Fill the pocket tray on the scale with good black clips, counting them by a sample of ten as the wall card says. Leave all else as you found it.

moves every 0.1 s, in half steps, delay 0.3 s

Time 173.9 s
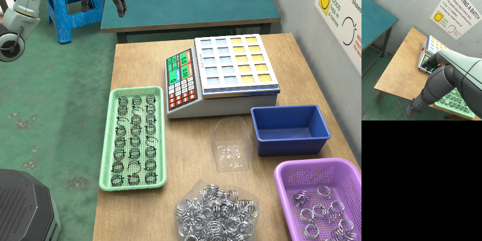C545 R427649537500600500599500489115t519487648i527625649m505626650r484626645e354654496

hold
Rm500498500
Ri497500500m500477498r500488501
Ri495500500m501448482r500451492
Ri493500499m502437455r502431465
Rm502456451r503443438
Rm502482466r504475447
Rm501496487
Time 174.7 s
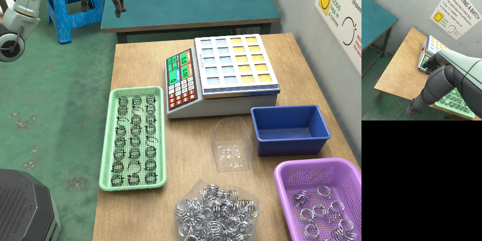C545 R427649537500600500599500489105t519487648i524625649m505597645r484605646e354654496

Rm500498492r500500492
Ri500501500m500500495
R504504488t500503501i500497500m500500496
R509508471t500507501i500493500
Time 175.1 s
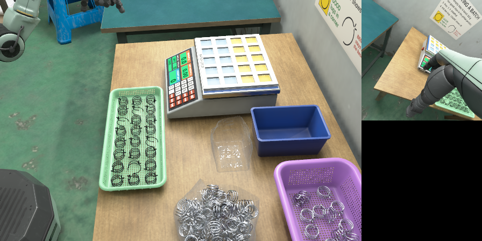C545 R427649537500600500599500489081t520487647i520621650m508553595r487549582e354654496

R516514450500504500500t500510501i500491500
R521520433500508500500t500510500i500491500
R525526421500512500500t500510500i500491500
R527526414500516500500t500510500i500490500
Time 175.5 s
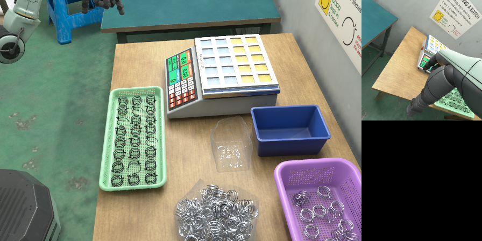C545 R428650534500600500599500489075t520490648i520616650m508553590r487549580e354655494

R528528411500518500500t500511500i500489500
R527528410500518500500t500511500i500489500
R527528410498518501500t500511500i500489500
R528528409498520501500t500510500i500490500
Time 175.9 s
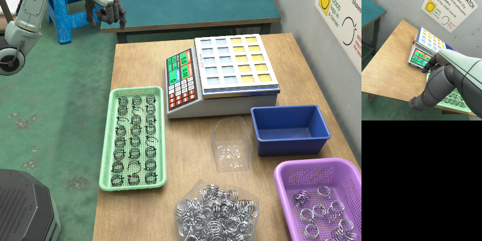C545 R435656515500600501598500478053t520506649i520602650m508552590r487548580e356662483

R528528409499520498500t500510500i500495500
R528528409499520498500t500510500i500495500
R528528409500520500500t500499500i500498500
R529526410500520500500t500505499i500489499m500500498r500500498
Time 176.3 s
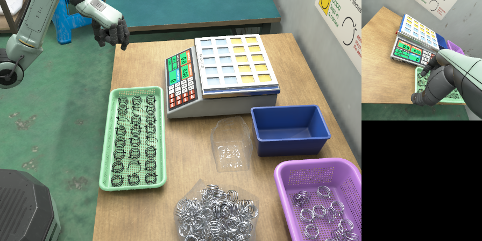C545 R440661498499600501594501466034t520518649i520590650m508552589r487548580e357665475

R528528411497520500500t500501500i500498500m500500501r500500499
R527528410497520500500t500504500i500499500m500500501r500500501
R527528410499518498500t500505499i500496499m500500501r500500501
R528530411499516498500t501514497i502486497m500500496r500500497
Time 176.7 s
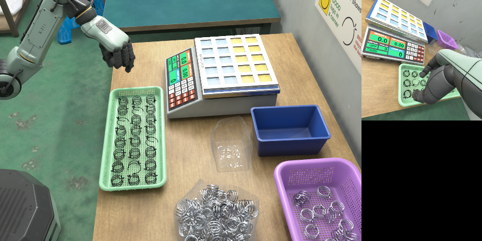C545 R447667477500600501588501452025t520524649i520584650m508552589r487549579e359668465

R527530417500516500500t499500500i499500500m500501500r499500500
R524530424500514500500t499496501i499507501m500500501r500500501
R519526437499510498500
R514520454m500500501
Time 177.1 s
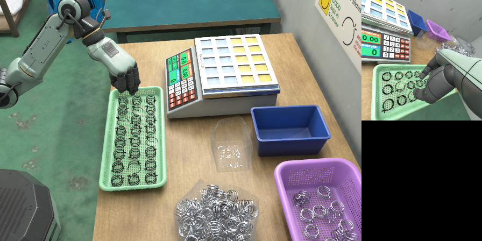C545 R453674458500600500580500440013t520532647i521577649m508552588r487549579e360669456

R507512475
R501504492
hold
R500500500
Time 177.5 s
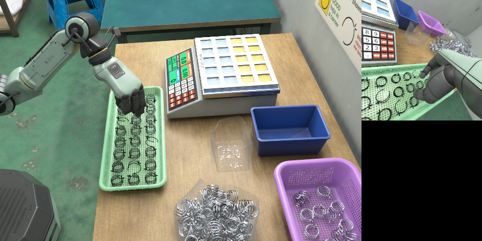C545 R458680443500600501576501435020t519529648i520583650m508552589r487549580e361669450

hold
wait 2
R500502500e496492501
Re493488500
Re492486499
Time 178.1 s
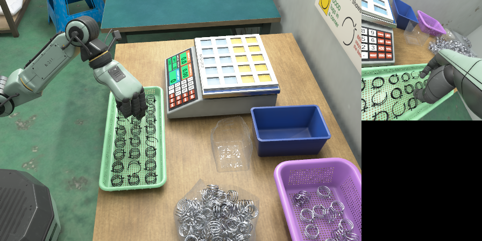C545 R458680442500600500576500435021t519528648i520584650m508553590r487549580e360669450

Re490484500
Re489480498
Re487478499
Re487476499
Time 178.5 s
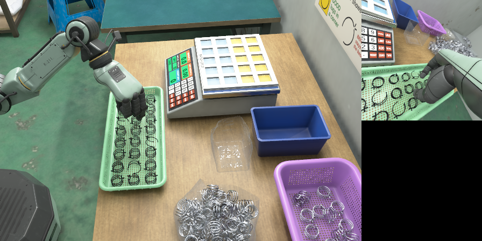C545 R458681442500600500576500435021t519528648i520584650m508553590r487549580e359667449

Re484474499
Re484472499
Re484470499
Re484470499
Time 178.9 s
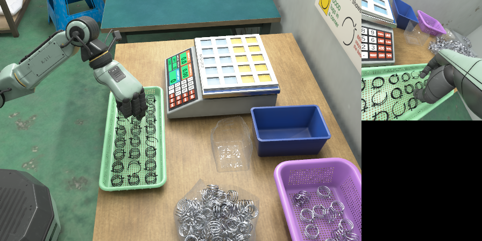C545 R458681442500600500576500435021t519528648i520584650m508553590r487549580e356662449

Re487468499
Re487468499
Re487468499
Re487468499
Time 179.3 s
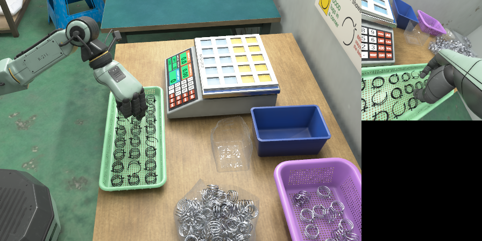C545 R458681442500600500576500435021t519528648i520584650m508553590r487549580e353654449

Re490466500
Re490466500
Re490466500
Re492468499
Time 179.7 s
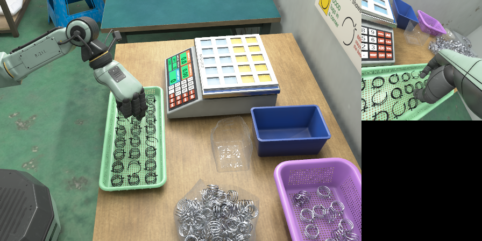C545 R458681442500600500576500435021t519528648i520584650m508553590r487549580e351648448

Re494474499
R500498500e496478501
Re497482500
hold
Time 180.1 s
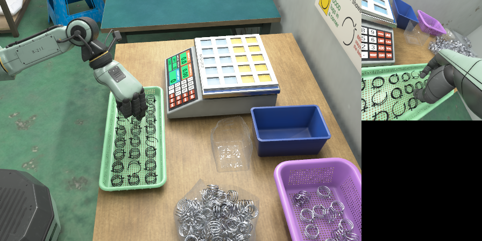C545 R458681442500600500576500435021t519528648i520584650m508553590r487549580e348639448

Re498490501
hold
hold
hold
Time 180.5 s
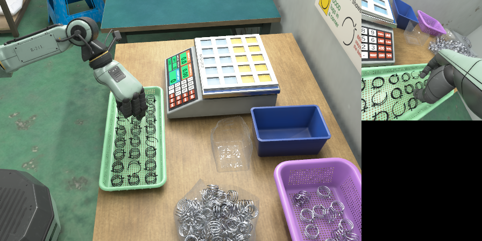C545 R458681442500600500576500435021t519528648i520584650m508553590r487549580e348637448

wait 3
R499498498
B501500501
R498500497 B501500503
R498500497 B501500504
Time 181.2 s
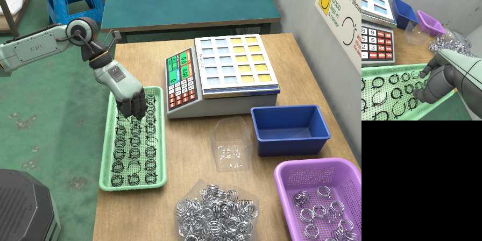C545 R458681442500600500576500435021t519528648i520584650m508553590r487549580e348636448

R495500496500502500500 B502500504
R494500495 B503500504
R496500491 B503500505
R495500489500502500500 B502500506
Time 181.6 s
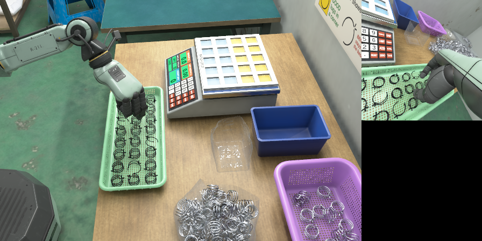C545 R458680443500600500576500435021t519528648i520584650m508553590r487549580e348636448

R492500489 B503500507
R491498487500502500500 B504500508
R492498486500504500500 B504500509
R493502483 B504500509
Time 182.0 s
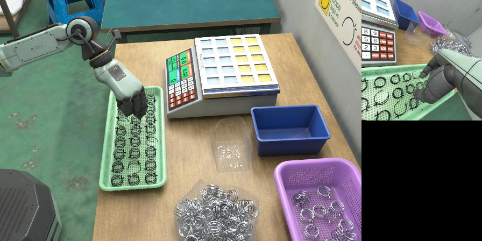C545 R458681444500600500576500435021t519528648i520584650m508553590r487549580e347637449

R491500480498502501500 B505500509
R488500476500504500500 B505500510
R488500476500504500500 B505500511
R489500478500504500500 B506500512
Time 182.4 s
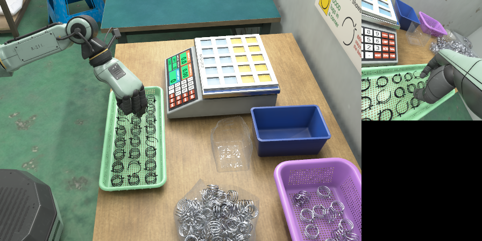C545 R458681445500600500577500436021t519528648i520584650m508553590r487549580e348638449

R490498475500504500500 B506500513
R487500472500504500500 B506500513
R486502470498506501500 B507500514
R485500469498506501500 B507500515
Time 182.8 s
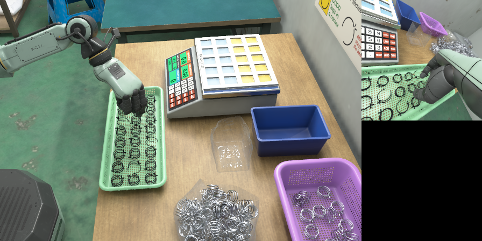C545 R458680446500600500577500436021t519528648i520584650m508553590r487549580e348639449

R486500466500506500500 B507500515
R484500464500506500500 B508500515
R484500464500506500500 B508500516
R483500463500506500500 B508500517
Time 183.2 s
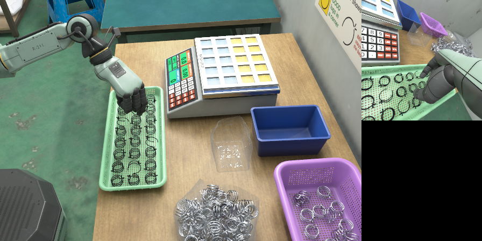C545 R458680447500600500577500436021t519528648i520584650m508553590r487549580e348641450

R483500463500506500500 B508500518
R482500461498506501500 B509500518
R483500458498506501500 B509500519
R481500457500506500500 B509500519
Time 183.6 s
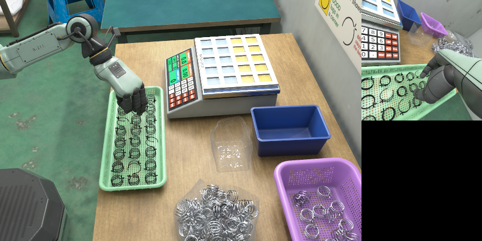C545 R458680447500600500577500437021t519528648i520584650m508553590r487549580e348642450

R480500455500508500500 B509500520
R480500455500508500500 B510500520
R481500452498508501500 B510500520
R481500452498508501500 B510500521
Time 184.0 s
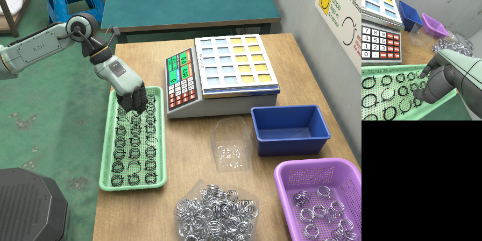C545 R457681448500600500578500437021t519528648i520584650m508553590r487549580e348644452

R479500453500508500500 B510500522
R480500451500508500500 B511500522
R478500449500508500500 B511500522
R479500446498508501500 B511500522
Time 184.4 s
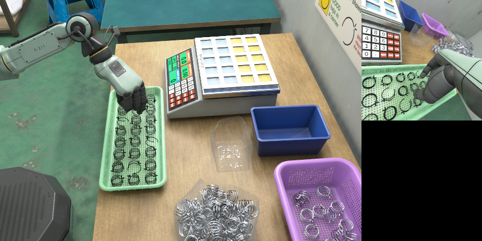C545 R457680449500600500578500438021t519528648i520584650m508553590r487549580e348646453

R479500446498510501500 B511500523
R477500447500510500500 B511500523
R477502447500508500500 B511500524
R479500446500508500500 B512500524
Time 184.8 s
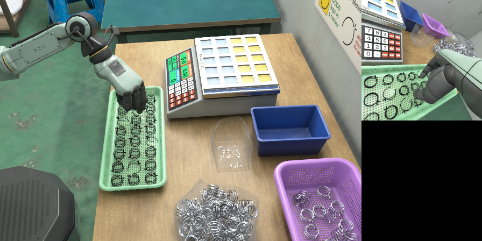C545 R457680449500600500579500438021t519528648i520584650m508553590r487549580e349647454

R478500445498510501500 B512500524
R477500443498510501500 B512500524
R477500443498510501500 B512500525
R477500443500510500500 B512500525
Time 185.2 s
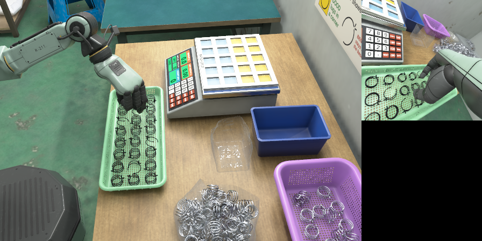C545 R457680449500600501579500438021t519528648i520584650m508553590r487549580e349648456

R477500443500510500500 B512500525
R477500440497510500500 B512500525
R477500440497510500500 B512500525
R477500440500510500500 B512500525
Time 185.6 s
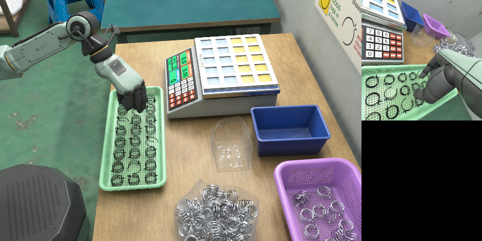C545 R458680450500600501579501438021t519528648i520584650m508553590r487549580e349649458

R477498440500510500500 B512500525
R477500440498510501500 B512500525
R477502440498510501500 B512500525
R477500440500510500500 B512500525
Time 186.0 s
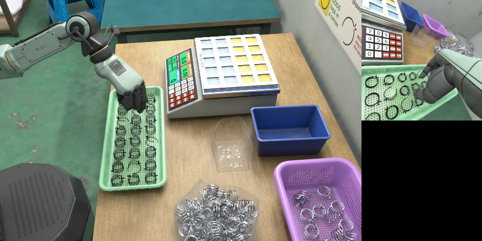C545 R458680449500600501579500438021t519528648i520584650m508553590r487549580e349649461

R475500441500510500500 B512501525
R475500441498510501500 B512501525
R477498440497510500500 B512500524
R477500440497510500500 B512500524
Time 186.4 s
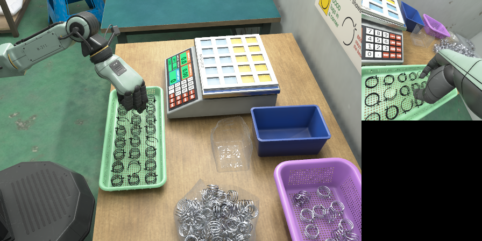C545 R458680449500600501579500439021t519528648i520584650m508553590r487549580e349650464

R477502440498510501500 B512501525
R478500442500510500500 B512501525
R478498442500510500500 B512500523
R477500440498510501500 B512500523
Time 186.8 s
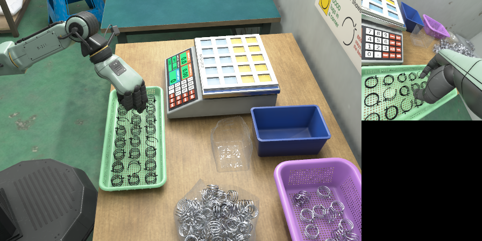C545 R458680449500600500579500439021t519528648i520584650m508553590r487549580e349650468

R478500442498510501500 B512500524
R478500445497508500500 B511501524
R478500445499508498500 B511500523
R478500445500510500500 B511500522
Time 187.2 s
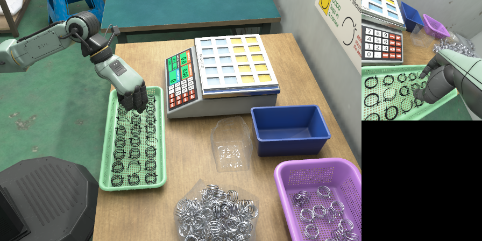C545 R458680449500600501579501439021t519528648i520584650m508553590r487549580e350651472

R479500443498510501500 B511500523
R479500446498510501500 B511501523
R480500448498510501500 B511500522
R480500448498510501500 B510500520
